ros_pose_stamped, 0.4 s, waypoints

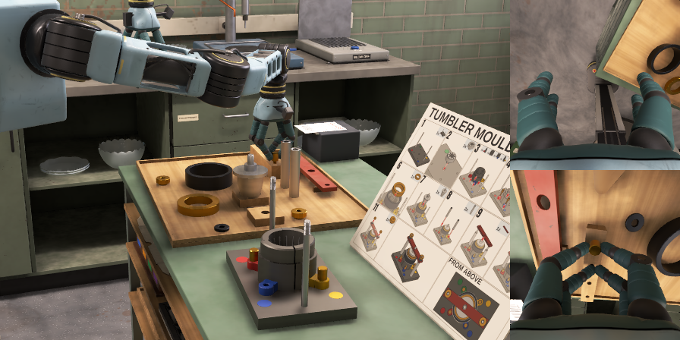R 594 -193 63, 0 0 -100, -95 31 0, 11, tips 19 -13 130, 19 14 131, -19 7 128, -19 -6 128. L 453 115 247, 0 0 -100, 0 -100 0, 112, tips 19 66 131, 19 -66 131, -19 -66 131, -19 66 131. Base. Camera -543 -1362 576, 64 69 -32, 74 -68 1
right_pose: {position: {x: 0.5939, y: -0.1928, z: 0.0628}, orientation: {x: 0.587, y: -0.810, z: 0.000, w: 0.001}}
right_gripper: {position: 0.0108}
right_thumb: {thumb_x: 0.0188, thumb_y: -0.0133, thumb_z: 0.1305}
right_index: {index_x: 0.0186, index_y: 0.0138, index_z: 0.1307}
right_middle: {middle_x: -0.0186, middle_y: 0.0065, middle_z: 0.1278}
right_ring: {ring_x: -0.0186, ring_y: -0.0063, ring_z: 0.1277}
left_pose: {position: {x: 0.4534, y: 0.1149, z: 0.2470}, orientation: {x: -1.000, y: 0.000, z: 0.001, w: 0.000}}
left_gripper: {position: 0.1117}
left_thumb: {thumb_x: 0.0186, thumb_y: 0.0661, thumb_z: 0.1310}
left_index: {index_x: 0.0186, index_y: -0.0661, index_z: 0.1310}
left_middle: {middle_x: -0.0186, middle_y: -0.0661, middle_z: 0.1310}
left_ring: {ring_x: -0.0186, ring_y: 0.0662, ring_z: 0.1310}
base: {forward: 0.0000, left: 0.0000, turn_left: 0.000}

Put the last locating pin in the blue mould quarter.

right_pose: {position: {x: 0.5454, y: -0.2279, z: 0.1447}, orientation: {x: 0.664, y: -0.748, z: -0.001, w: -0.002}}
right_gripper: {position: 0.0000}
right_thumb: {thumb_x: 0.0188, thumb_y: -0.0017, thumb_z: 0.1260}
right_index: {index_x: 0.0186, index_y: -0.0050, index_z: 0.1224}
right_middle: {middle_x: -0.0186, middle_y: -0.0043, middle_z: 0.1234}
right_ring: {ring_x: -0.0186, ring_y: 0.0040, ring_z: 0.1234}
left_pose: {position: {x: 0.4532, y: 0.1142, z: 0.2471}, orientation: {x: -1.000, y: 0.000, z: 0.001, w: 0.000}}
base: {forward: 0.0001, left: 0.0001, turn_left: 0.000}
